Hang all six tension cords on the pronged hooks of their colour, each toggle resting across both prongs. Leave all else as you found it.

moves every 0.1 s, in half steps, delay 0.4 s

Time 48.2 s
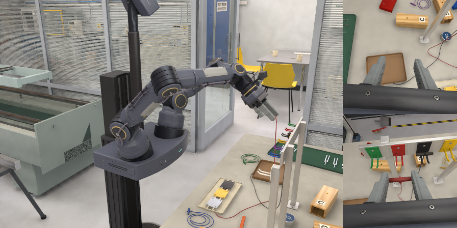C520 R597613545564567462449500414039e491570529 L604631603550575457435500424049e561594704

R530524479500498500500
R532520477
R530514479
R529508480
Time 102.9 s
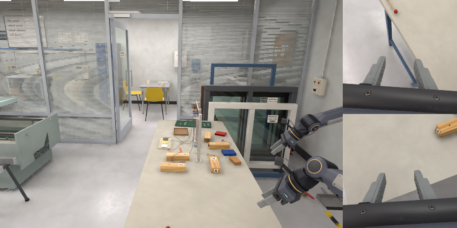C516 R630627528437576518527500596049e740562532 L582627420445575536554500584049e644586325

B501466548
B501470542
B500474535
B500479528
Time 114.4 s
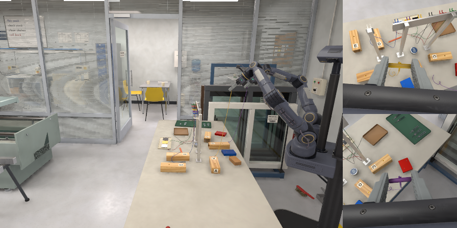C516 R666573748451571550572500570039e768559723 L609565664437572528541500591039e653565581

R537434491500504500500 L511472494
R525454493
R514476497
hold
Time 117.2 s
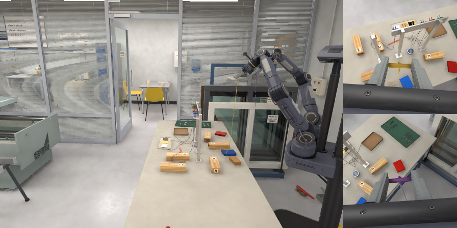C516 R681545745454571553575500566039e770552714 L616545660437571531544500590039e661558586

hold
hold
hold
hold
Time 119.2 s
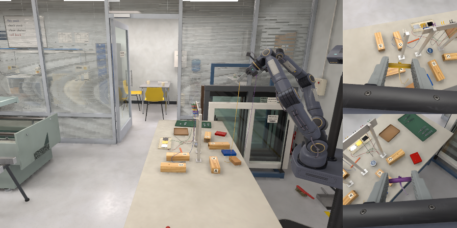C516 R665545701450571549570500571039e756552677 L606545612434571526537500593039e657558540

B469562520
B469564521
B467566521
B467566521
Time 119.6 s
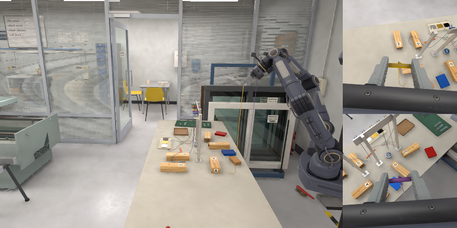C516 R656545671447571547566500575039e749552655 L602545578433571523532500595039e656558515

R504496494 B468564521
B469562520
B470561520
B471559519
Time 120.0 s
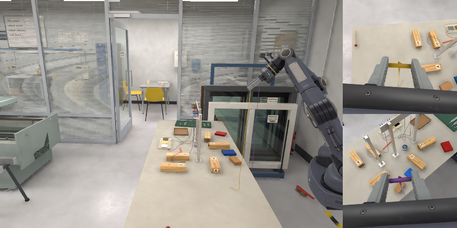C516 R647545634444571543561500579039e741552624 L599545538432571519526500597039e658558478

B473555518
B474553517
B477548515
B478545514
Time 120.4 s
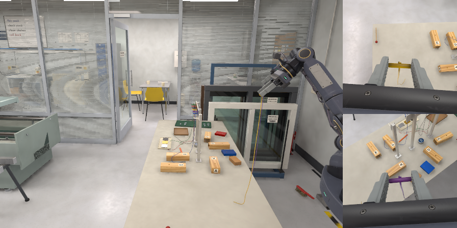C516 R641545597442571540556500583039e735552593 L599545498431571514520500598039e661558442

B480540513
B483535512
B486531510
B489524508
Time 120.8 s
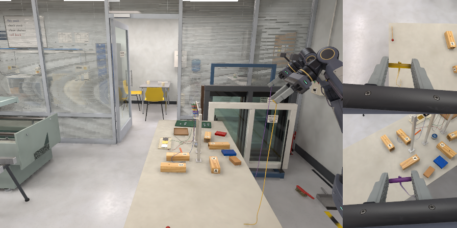C516 R637545563440571537552500586039e731552561 L601545463430571511515500599039e667558406

B491518506
B494513504
B497507502
B499502500
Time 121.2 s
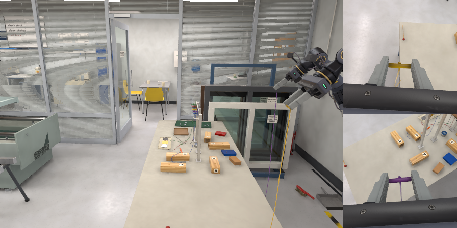C516 R636545546439571535549500587039e730552548 L603545444430571509512499599039e669558391

B500503498
B501506496
B502510494
B503514492
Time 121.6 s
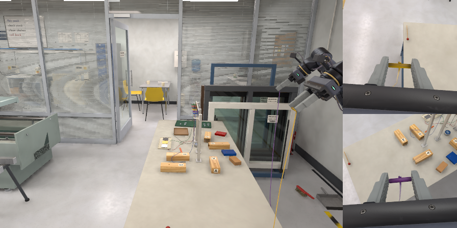C516 R636545540438571534548500587039e730552541 L603545438430571508511500599039e671558384

B503518490
B503521489
B504524487
B505527484
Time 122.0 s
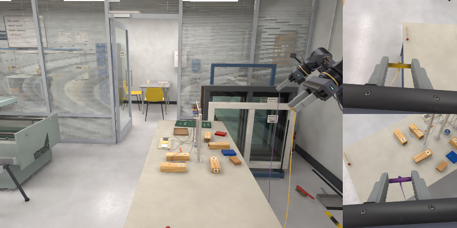C516 R636545539439571535550500587039e730552539 L602545438430571509512500599039e669558382

B505531482
B506534481
B507537480
B507540478
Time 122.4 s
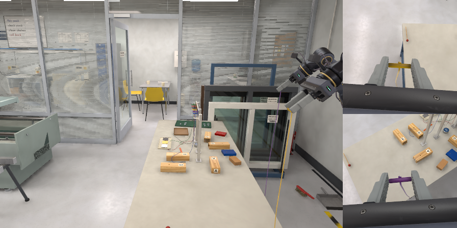C516 R635545535440571537553500585039e729552532 L597545434430571511516500599039e663558377

B508544475
B508546474
B509550472
B510552471
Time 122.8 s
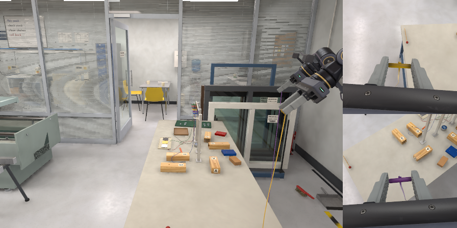C516 R633545528442571541558500582039e726552520 L589545430431571516522500598039e652558369

B510554470
B510557468
B511559467
B512560466
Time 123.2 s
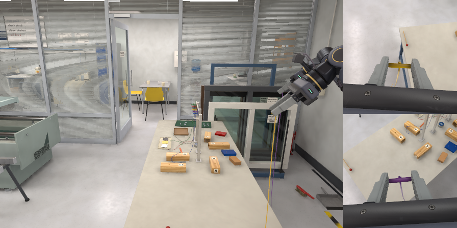C516 R630545518446571545564500577039e722552503 L578545424432571521530500595039e636558359

B512564464
B512565464
B513567463
B513569461
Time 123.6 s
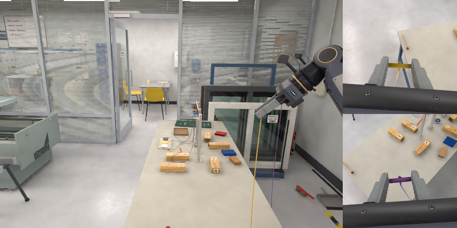C516 R624545507451571551571500570039e716552484 L564545419435571528539500592039e616558349

B513570460
B514570461
B514573460
B514573459
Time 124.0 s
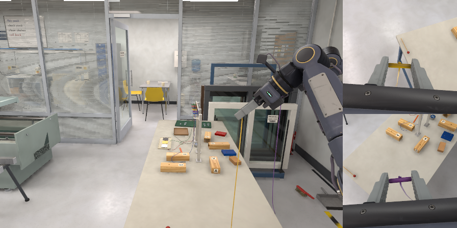C516 R616545494458571556580500560039e702552457 L545545414439571536550500586039e584558337

B514574458
B515574458
B515573459
B515574458
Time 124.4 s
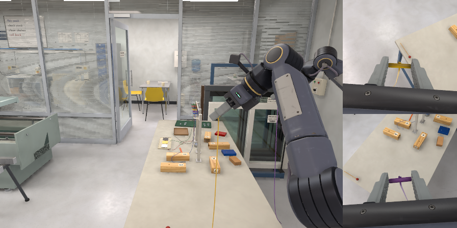C516 R608545484464571560586500551039e692552440 L529545412443571542559500581039e564558331

B514575458
B514573459
B514574458
B515575458
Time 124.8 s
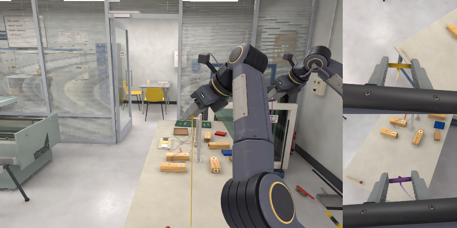C516 R597545473472571565592500540039e674552419 L509545412449571549569500572039e533558328

B514573460
B514571460
B514571460
B513570461
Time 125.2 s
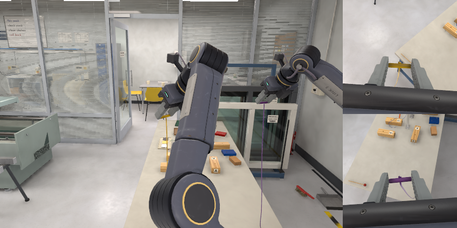C516 R585545463480571568596500528039e655552400 L490545414456571555578500563039e503558327

B513568462
B513568462
B512564464
B512563464
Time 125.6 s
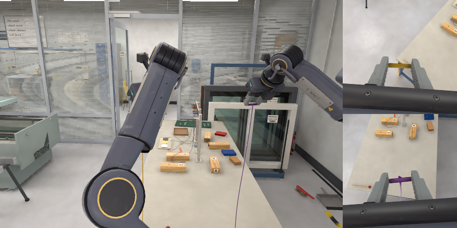C516 R571545456489571570599500516039e633552384 L471545418463571560585500553039e473558331

B512563464
B511561466
B511559467
B511556469
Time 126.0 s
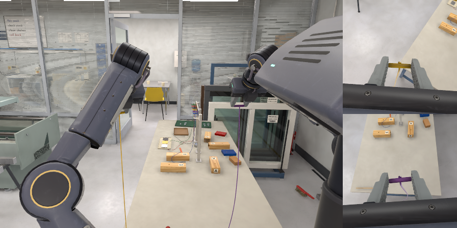C516 R559545450497571570600500504039e612552372 L455545424470571564590500543039e447558337

B510554470
B509551472
B509547474
B508545475
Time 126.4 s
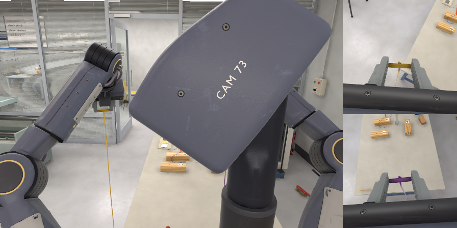C516 R547545446504571570600500494039e591552363 L441545431477571567594500533039e424558346

B507542476
B507538478
B507536479
B506533482
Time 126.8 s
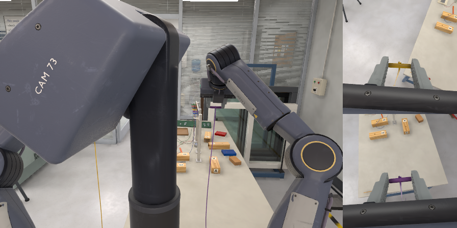C516 R537545444510571570599500486039e573552357 L430545438483571569597500525039e405558355

B505530484
B504526486
B503523487
B503519489
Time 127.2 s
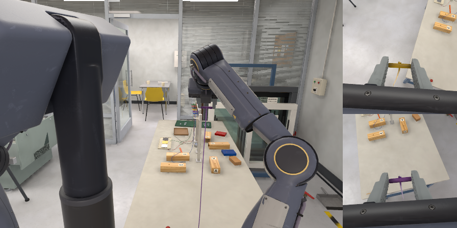C516 R528545443515571569598500479039e556552353 L421545445488571570598500518039e388558365

B503516491
B502512493
B501509495
B501506497
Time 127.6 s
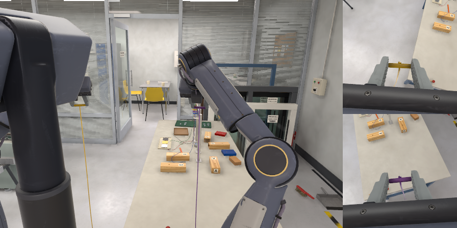C516 R523545442518571568597500475039e547552352 L416545449490571570599500514039e380558370

hold
hold
hold
hold
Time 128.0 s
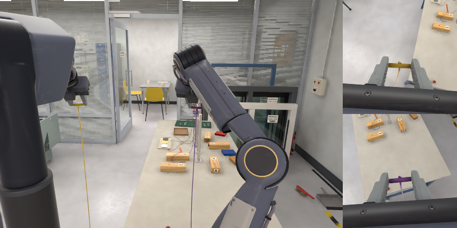C516 R521545442519571568596500473039e544552351 L414545450491571570599500512039e377558372

hold
hold
hold
hold
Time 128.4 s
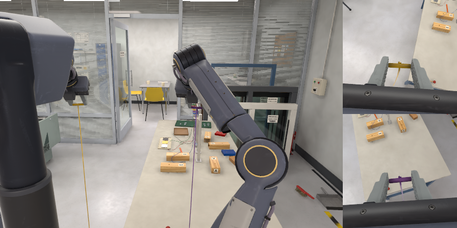C516 R521545443519571568596500473039e544552351 L414545451491571570599500512039e377558372

hold
B500503498
B501507495
B501510493
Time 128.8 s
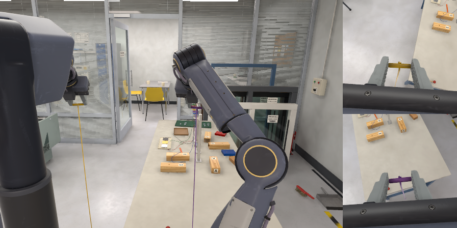C516 R521545443519571568596500473039e544552351 L414545451491571570599500512039e377558372

B502514491
B502518488
B503522485
B503525483
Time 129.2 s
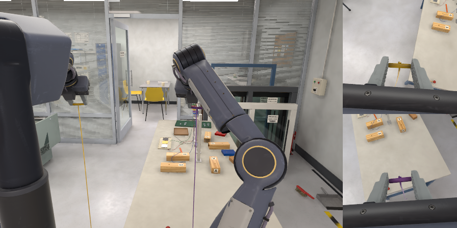C516 R520545442520571568596500472039e542552351 L414545452492571570599500511039e375558374

B504528480
B504532477
B505535475
B506539473
